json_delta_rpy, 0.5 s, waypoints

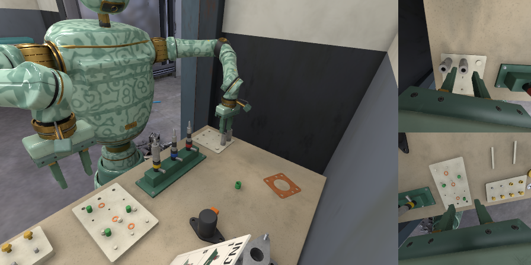R 429 -319 207, 0 0 -100, 1 -100 0, 45. L 470 283 96, 0 0 -100, -17 -99 0, 36. Base. Camera 843 -406 543, -52 68 -52, 77 63 6

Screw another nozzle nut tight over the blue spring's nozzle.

{"right": {"position": {"x": 0.0, "y": -0.3, "z": -0.1}, "rotation": {"roll": 0.0, "pitch": 0.1, "yaw": 0.0}}, "left": {"position": {"x": 0.1, "y": 1.3, "z": -4.6}, "rotation": {"roll": 0.5, "pitch": -0.1, "yaw": 9.5}}, "base": {"forward": 0.0, "left": 0.1, "turn_left": 0.0}}
